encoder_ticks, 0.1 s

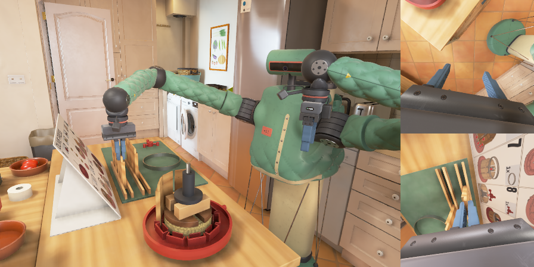R joints 115 36 -112 90 -70 83 -30, 851 -169 135, 0 0 -100, 98 -18 0, 6. L joints 126 73 -94 132 118 -105 -8, 493 342 261, 0 0 -100, -94 -34 0, 76. Torso joints 544. Base. Camera 1151 674 476, -60 -75 -28, -79 62 2
3356,2452,773,3077,1253,2991,1709,6,3480,2874,978,3544,3392,854,1959,76,544,0,0,2048

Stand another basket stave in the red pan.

3358,2452,774,3076,1252,2993,1709,0,3480,2874,978,3544,3392,854,1958,76,544,0,0,2048
